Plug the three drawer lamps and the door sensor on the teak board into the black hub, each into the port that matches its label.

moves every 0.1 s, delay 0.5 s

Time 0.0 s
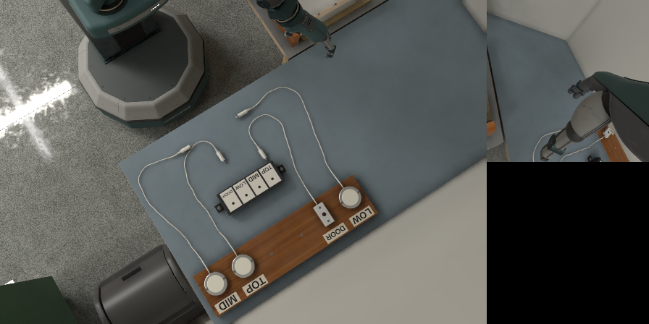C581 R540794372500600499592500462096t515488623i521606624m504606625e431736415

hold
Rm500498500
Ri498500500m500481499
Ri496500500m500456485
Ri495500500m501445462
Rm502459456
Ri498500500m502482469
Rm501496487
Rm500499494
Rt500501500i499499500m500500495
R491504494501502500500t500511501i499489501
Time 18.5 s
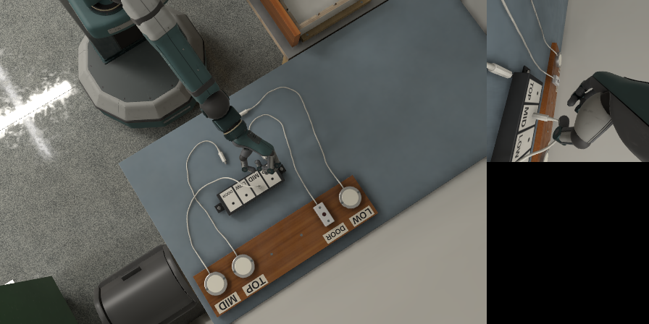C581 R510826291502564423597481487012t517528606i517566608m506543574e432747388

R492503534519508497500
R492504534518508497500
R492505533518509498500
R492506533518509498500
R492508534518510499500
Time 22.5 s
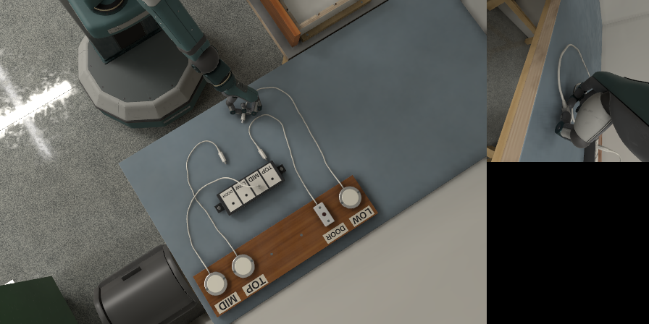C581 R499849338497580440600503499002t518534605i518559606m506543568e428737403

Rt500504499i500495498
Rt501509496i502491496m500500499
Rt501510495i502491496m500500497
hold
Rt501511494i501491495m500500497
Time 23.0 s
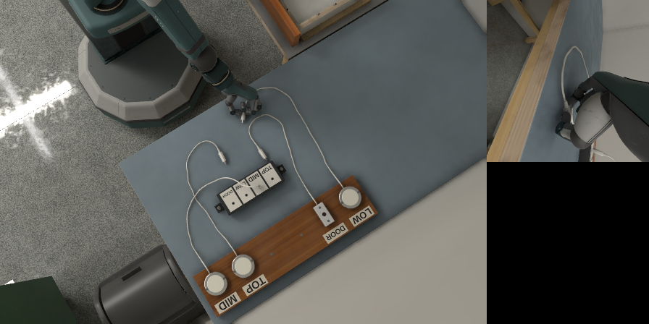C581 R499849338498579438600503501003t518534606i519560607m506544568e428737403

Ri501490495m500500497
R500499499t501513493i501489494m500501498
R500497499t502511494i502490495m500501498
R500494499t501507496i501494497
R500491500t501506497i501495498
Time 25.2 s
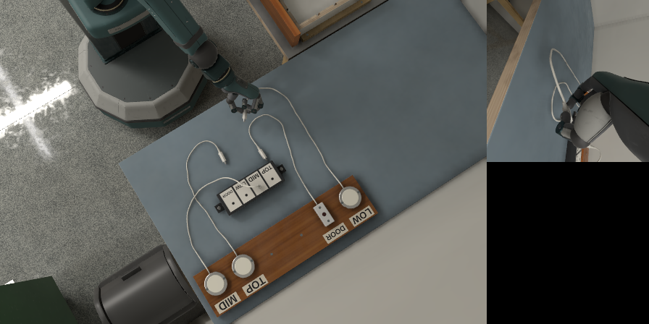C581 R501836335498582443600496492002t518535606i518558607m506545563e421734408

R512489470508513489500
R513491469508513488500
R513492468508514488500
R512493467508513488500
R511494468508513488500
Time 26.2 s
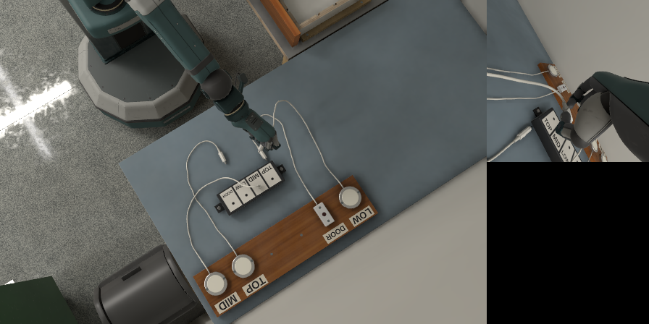C581 R514820307514594470575470441002t518535606i519558607m506545563e429742394

R495498480508512487500
R493499481507512487500
R490500483507512487500
R488501485507512486500
R485501487507512486500
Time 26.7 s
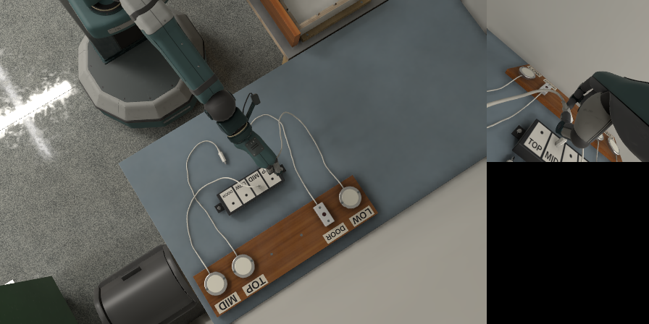C581 R517818293530593478551465421002t518535606i518558607m506545563e431747387

R484502488507512486500
R484503489507512486500
R484505490507512486500
R484507491507511486500
R485510491507511486500
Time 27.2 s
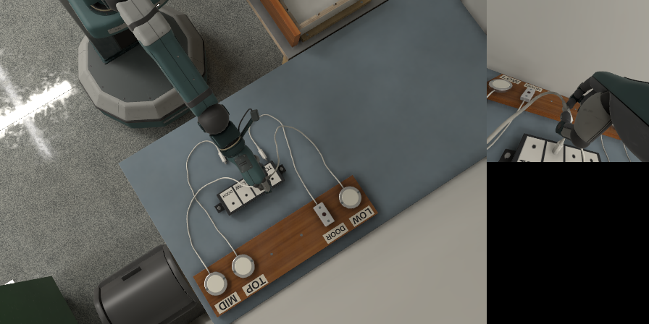C581 R513817284548586482523468408002t518535606i519558608m506545563e430749384

R486517492507511486500
R489523495507510486500
R493530498506508487500
R496531500505507489500
R498521501503504493500
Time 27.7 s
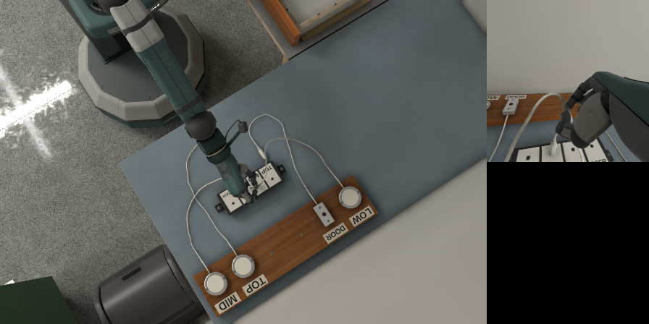C581 R506819279565574481495478402002t518535606i519558608m506545563e427749382

hold
hold
hold
hold
R500504500501501499500
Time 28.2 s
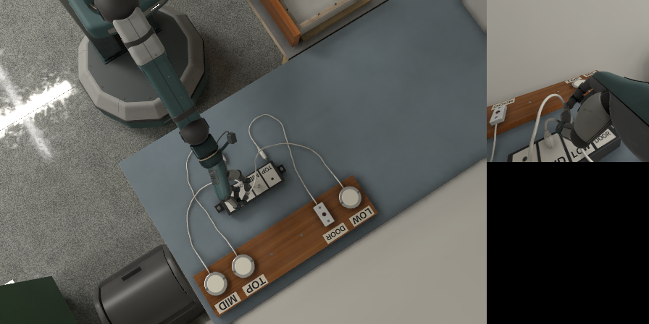C581 R502832277577559478477493403002t518535606i519558608m506545563e429753377

R499507500502502497500
R499507499
R500504499
R500503500
R500504500
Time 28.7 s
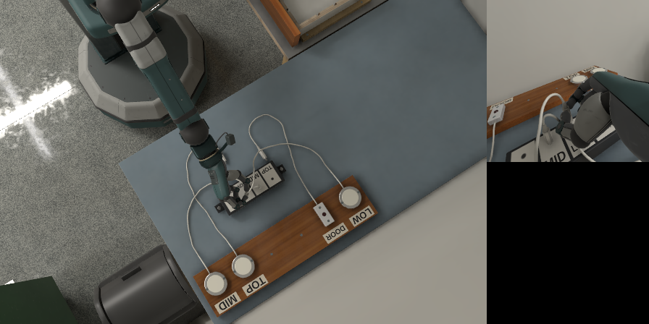C581 R502833277578559477477493403002t518535606i519558608m506545563e429754377

R500505500498499500500
R500505500497499501500
R500504500498499501500i501494497
Rt500508496i501493496
R500502500t500509496i501492496
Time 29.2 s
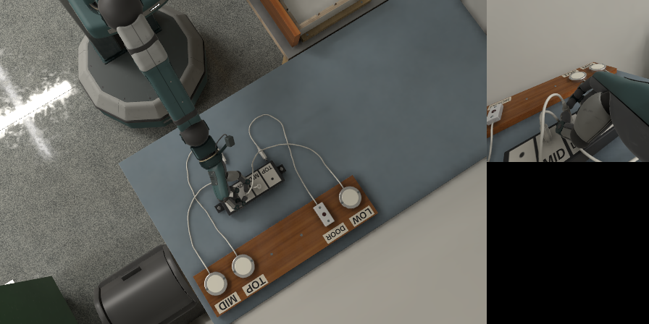C581 R502836277579557477475496403002t518535606i519558608m506545563e429755376

Rt500511495i502491495
Rt500513493i502489494
R499502501i502488494
R497501503
hold
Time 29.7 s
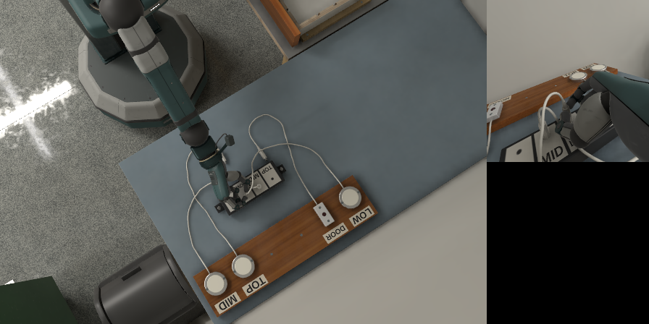C581 R502837277579557476476492403002t519535606i518558607m506545563e430756375

R499502501500500500500
R500502500499500500500
R501502499498499501500
hold
R500502500500500500500
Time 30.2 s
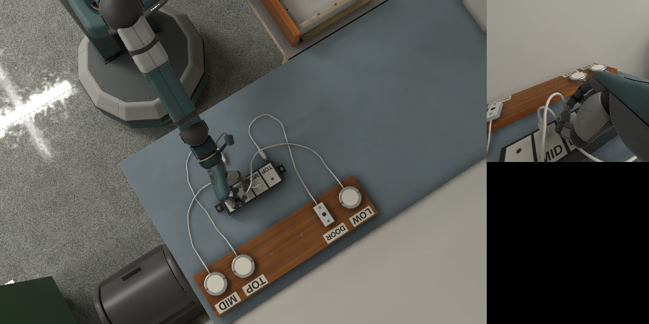C581 R502837278579557476476492403001t518535606i518558608m506545563e429755376

R500502500
hold
hold
hold
R500503500496499501500
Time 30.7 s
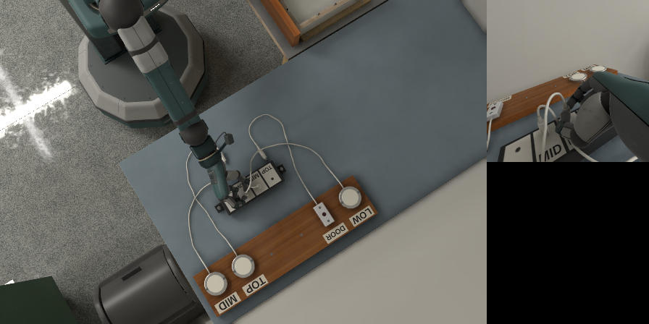C581 R502837278579557475477490403001t519535606i518558608m506545563e430756375

R500505500492498502500t502519489i504483489
R500507500492498502500t502522486i505480486
R500508499494498502500
R500509499497499501500t500522485
R500510500
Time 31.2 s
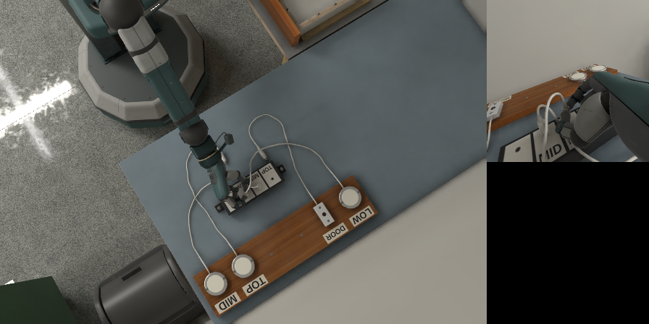C581 R502837278579556475477490403001t519535606i518558608m506545563e430756375

R500510500
R500511500
hold
hold
hold
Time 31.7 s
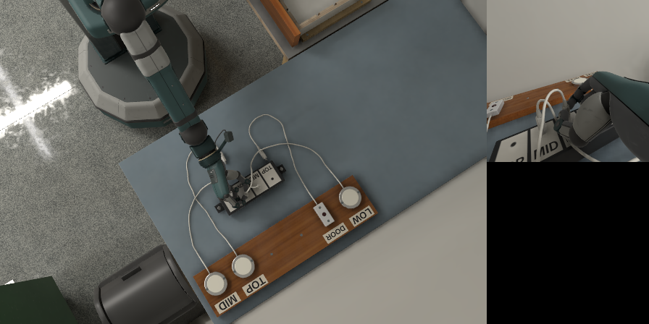C581 R502839278578555471480479404000t522536607i518558607m506545563e431758374

R499506501
R499503501
R499500501
R499497501
hold
hold
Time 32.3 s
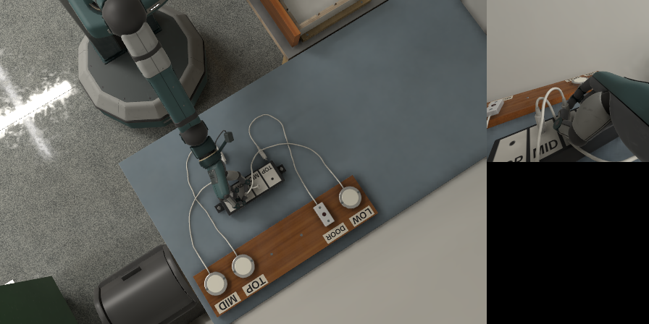C581 R502839277578555471480478404000t523537607i518558607m506545563e431758373

Rt499522484i505479486
hold
hold
R499500500t500522484
R499502500t499517489i504484490m500500502
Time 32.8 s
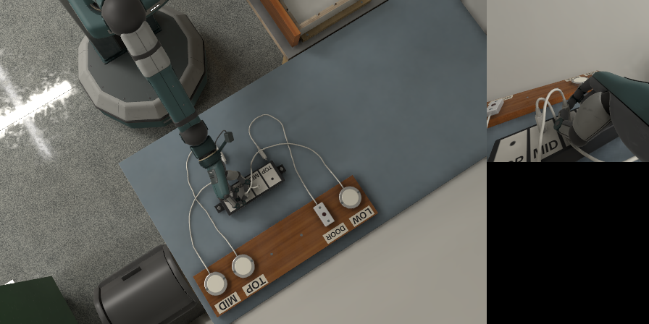C581 R502839278578556472480479404000t522537607i518558608m506545563e431758374

Rt497504496i501497496m500499507
Rt495493499i499507499m500500508
Rt495491501i499509500m500499509
R499500500t496490502i499509501m500500505
R496497502t497492501i499504501m500500503
R491493504500501500500
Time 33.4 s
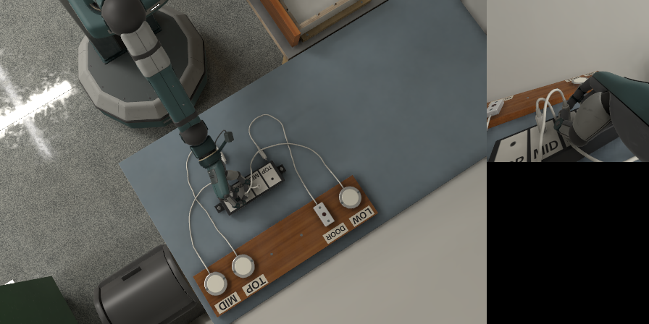C581 R502839277578555471480479404000t522536607i518558608m506545564e431758374

R486488505t498497499i500499500
R484482505499502500500t499500499
R485477506t501503500
R487476505500501500500
R492484503
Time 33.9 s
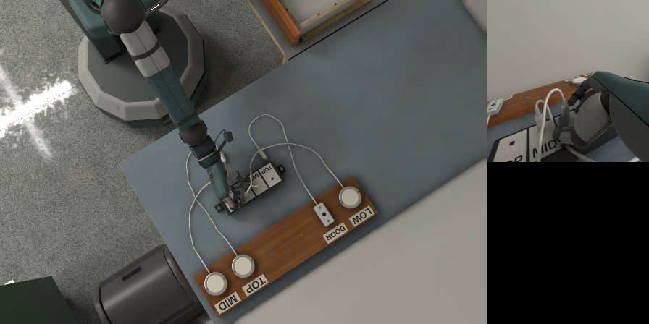C581 R500838278578556471480479404015t517526607i517567608m506544574e430756375

hold
hold
R501500499500500500500
hold
R500500501500500501500t500498500i500502500
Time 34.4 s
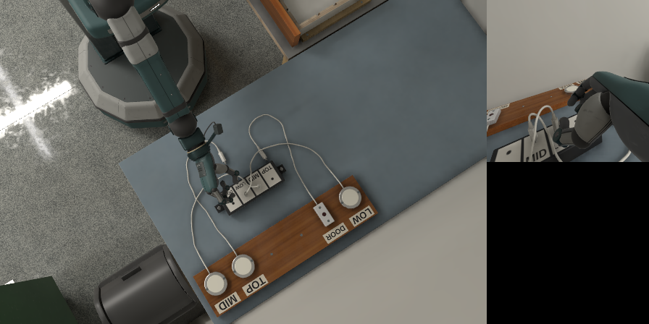C581 R493828281577555469477479405014t517527607i517566608m506544574e424748381

R499500505498498506500
R498500510496495511500
R497501513495494515500t500500499
R497501515494493517500
R497501516494492517500
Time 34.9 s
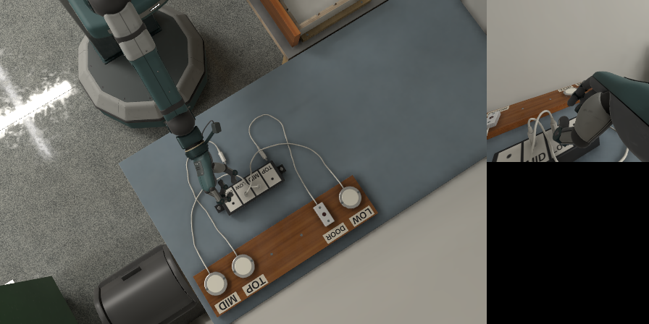C581 R493828281577556469477479405013t517527607i517566608m506544574e424748381

R498501515494492517500
R500501515494491517500
R502500514494491517500
R503501514494490516500
R504502514495490516500
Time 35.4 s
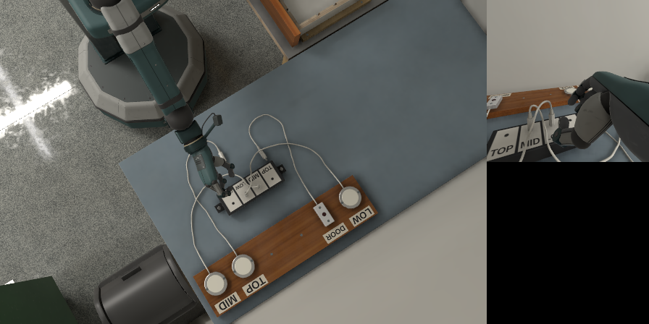C581 R491829287565570471493467406015t517526606i517568608m506544574e422744385

R505501513495490516500
R506501513494489516500
R507501512494489515500
R508501512494489515500
R509501512494488515500
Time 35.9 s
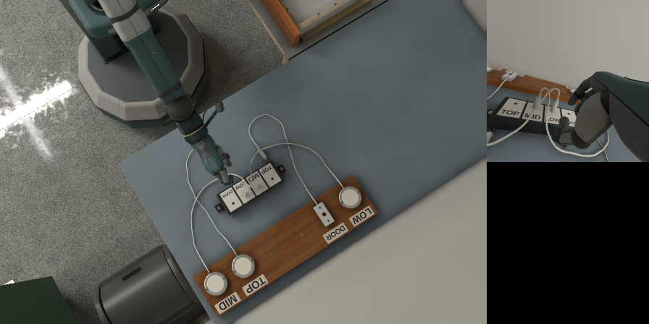C581 R491830294546584471520459411015t517526606i517568608m506544574e421741390

R509502512494488515500
R509502512494488514500
R510502512493488514500
R511502512493487513500
R511502511494487513500
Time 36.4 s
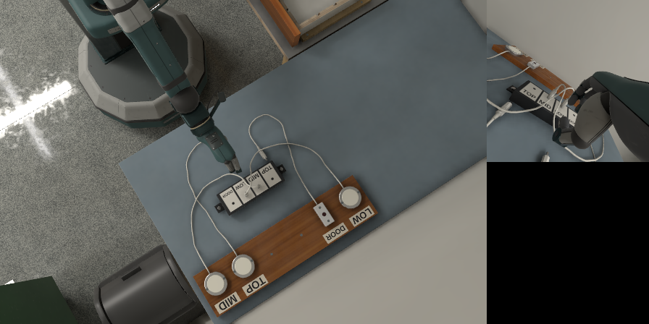C581 R493831301527591469549460423015t517526606i517568608m506544574e422739393

R511502511494487513500
R510502511493487513500
R510503511493487513500
R511504511493487513500
R511505510494487513500
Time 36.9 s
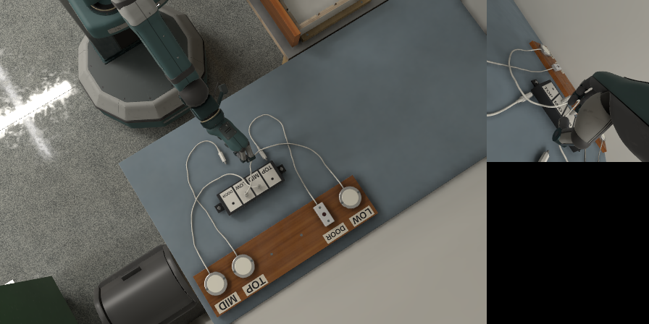C581 R497832306510592462574467442015t517526606i517568608m506544574e424739395

R511505510493487512500
R510507509493486512500
R510510508493486512500
R509515505494488511500
R507518501495490509500
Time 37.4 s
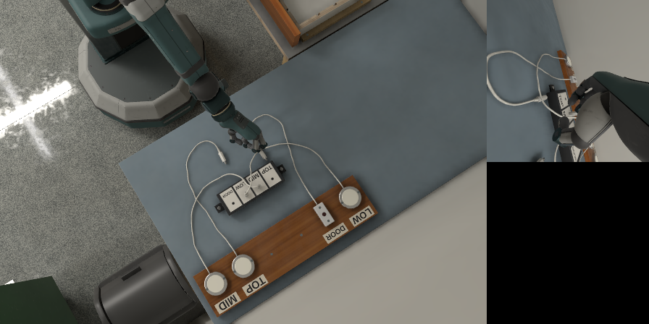C581 R502833311499587451592482465015t517526606i517568608m506544574e427740397

R504513500497494505500
hold
R500500501
hold
R500501500
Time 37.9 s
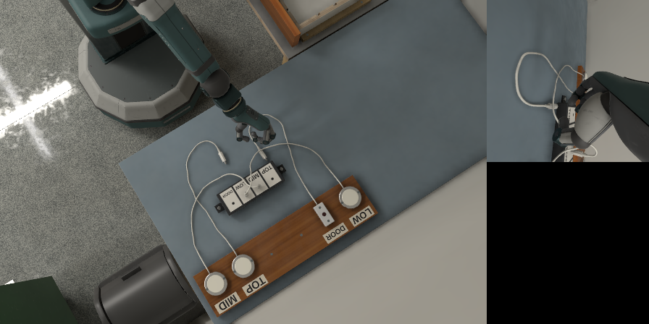C581 R507839314494580440599500489015t517526606i517568608m506544574e431743395

R500507500
R500513500
R501517499
R502517498
R504513495
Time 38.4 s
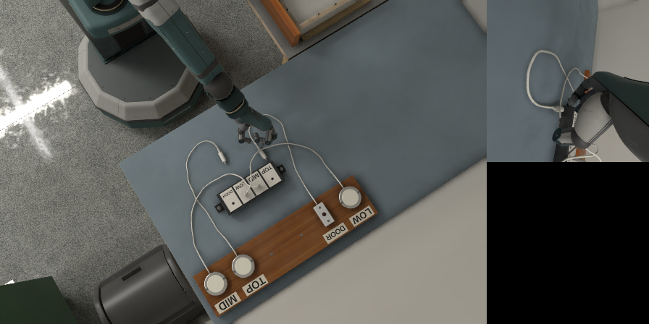C581 R508841314493579439600503493015t517526606i517568608m506544574e432743395

R505508492
R507503489500501500500
R507501488
R507501489
R506501490
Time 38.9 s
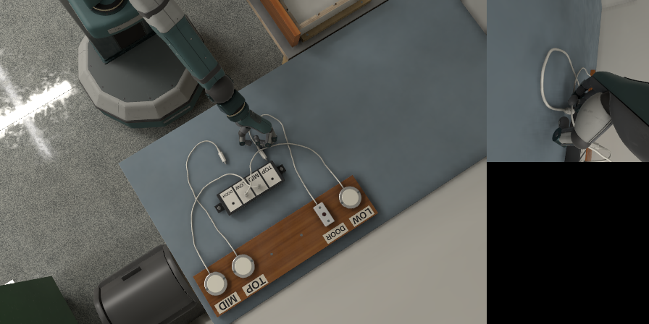C581 R509849313493579439600503493015t517526606i517568608m506544574e435747391

hold
hold
Ri499501501
R500501499
Rt501505500i500496501
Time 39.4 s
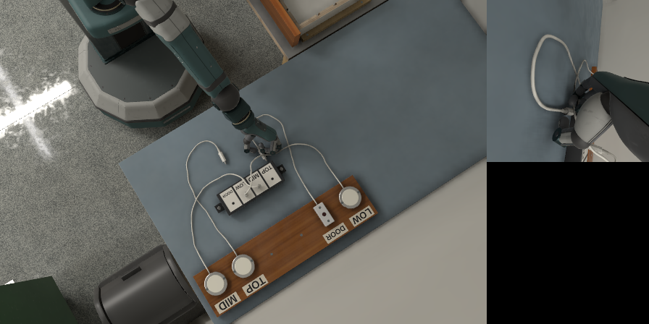C581 R512849308493579439600503492015t517526606i517567607m506544574e438751388

hold
Ri501495500
Ri501495500
Rt500501500i501495500
R499501500t500502500i500495500
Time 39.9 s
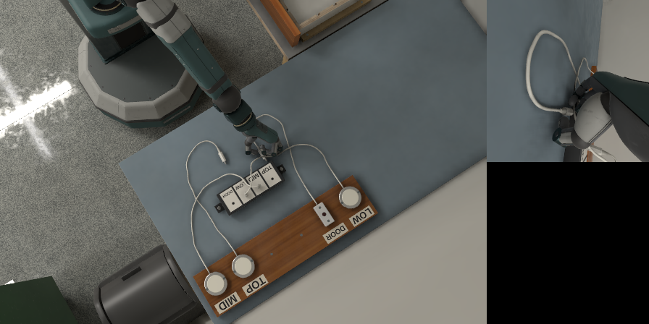C581 R513849307493579439600503492014t517527606i517567607m506544574e438751388

Rt500503500i500495500
Rt500499500i500497500
Rt501504498i501496498m500500499
Rt501509496i502491495m500500497
Rt501513494i502488493
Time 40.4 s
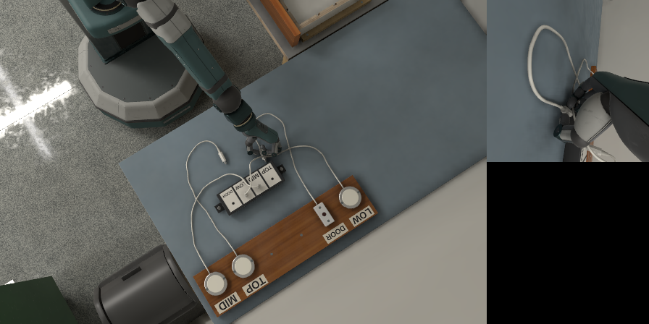C581 R513849307493579439600503492006t518531606i518561608m506544574e438751388

Rm500500497
Rt501512495m500500497
R500499499t501512494m500500497
R500498499i503488493m500500497
R500494499t500510495i502489494m500500497
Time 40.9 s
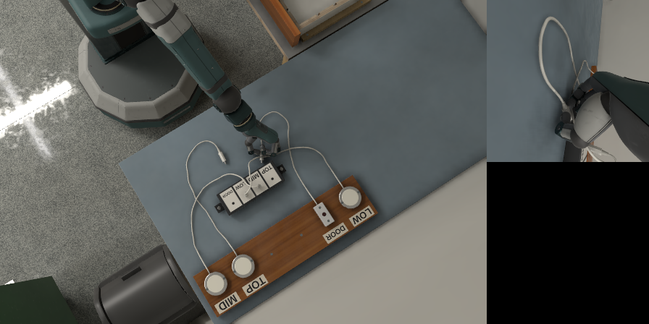C581 R513849307493579439600503492002t518534605i518558607m507544572e438751388

R499491500t500506497i500492496m500500497
R500489500t501504498i497494497m500500497
R500488500t501505498m500500497
R500489500m500501498
R500490499m500501498
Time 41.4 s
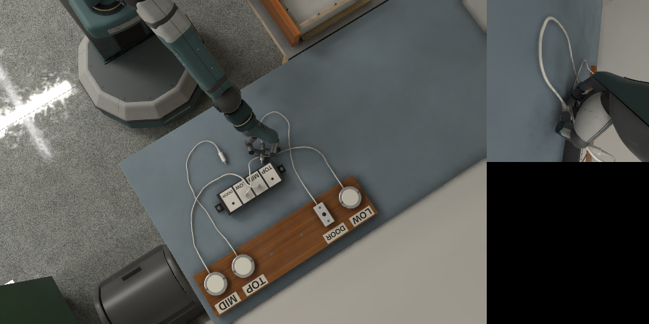C581 R512848307493579439600503492000t518536605i523557608m507544567e438750388

R500493499
hold
hold
hold
hold
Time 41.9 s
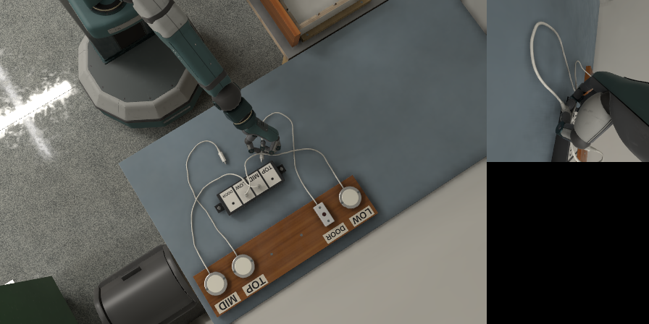C581 R513843307493579439600503492002t518534606i519557608m507545563e436748390

R499494513503504495500
R497488525507507491500
R495484529509509489500
R493485524509511488500
R490488513509512488500
R487489504509513488500
R485491496509514489500
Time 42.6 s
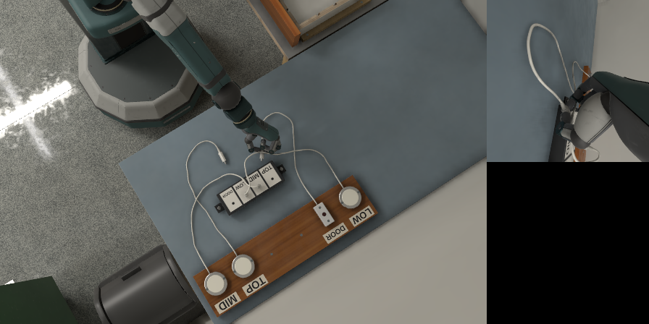C581 R512841311494581442599499488002t518534606i519557608m507545562e434745393

R483492492509514489500
R482492489508514489500
R481493486508514489500
R480494484507514490500
R480494483507515489500
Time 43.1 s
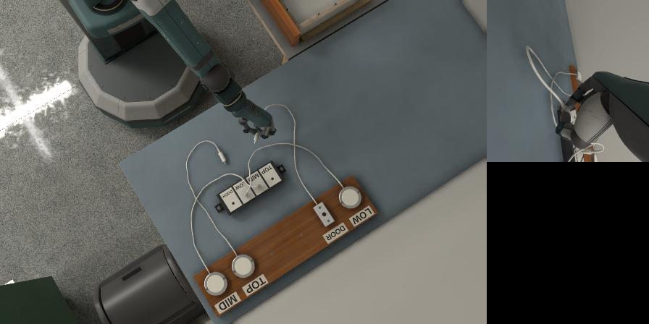C581 R508834319502590456592481466002t518534606i519557608m507545562e427739399

R480494482507515489500
R481495482507514489500
R483495481506514488500
R484495481506514488500
R486496481506514488500
